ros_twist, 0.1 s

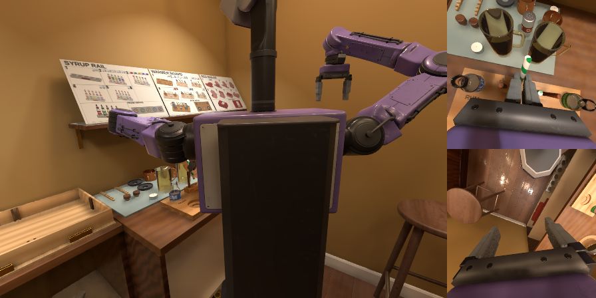R 379 -313 424, 0 0 -100, 0 100 0, 94. L 412 293 129, 32 53 -79, 85 -52 -1, 10. Base. Camera -479 62 428, 97 8 -23, 7 -100 -4

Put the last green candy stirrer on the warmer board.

right_twist: {linear: {x: 0.000, y: 0.000, z: 0.000}, angular: {x: 0.00, y: 0.00, z: 0.00}}
right_gripper: {position: 0.094}
left_twist: {linear: {x: -0.031, y: -0.070, z: -0.038}, angular: {x: 0.62, y: -0.31, z: 0.13}}
left_gripper: {position: 0.000}
cmd_vel: {linear: {x: 0.000, y: 0.000}, angular: {z: 0.00}}
